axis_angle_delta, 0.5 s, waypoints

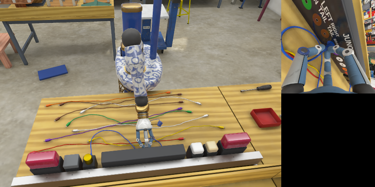R 651 -6 58, 82 0 -58, 31 -85 43, 6, tips 0 -18 146, 6 3 144, -7 1 144. Base. Camera 1131 -116 962, -69 10 -72, 13 99 2

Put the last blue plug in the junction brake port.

position: -0.1 0.0 0.1; rotation: -0.16 -0.95 -0.28 0.4; gripper: 2.6; thumb: 0.0 -0.4 0.0; index: 1.3 0.8 0.3; middle: -1.2 1.0 0.2
base: 0.0 0.0 0.0
